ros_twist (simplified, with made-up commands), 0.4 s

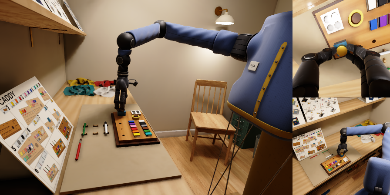R 736 -281 888, 0 0 -100, 27 96 0, 27, tips 0 -25 177, 15 24 178, -15 24 178. Base. Camera 740 645 1237, -15 -94 -30, -99 13 8

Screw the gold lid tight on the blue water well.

twist: {linear: {x: -0.002, y: 0.002, z: 0.001}, angular: {x: 0.00, y: 0.00, z: -1.34}}
gripper: {position: 0.012}
thumb: {thumb_x: 0.000, thumb_y: 0.000, thumb_z: 0.000}
index: {index_x: 0.000, index_y: 0.000, index_z: 0.000}
middle: {middle_x: 0.000, middle_y: 0.000, middle_z: 0.000}
cmd_vel: {linear: {x: 0.000, y: 0.000}, angular: {z: 0.000}}
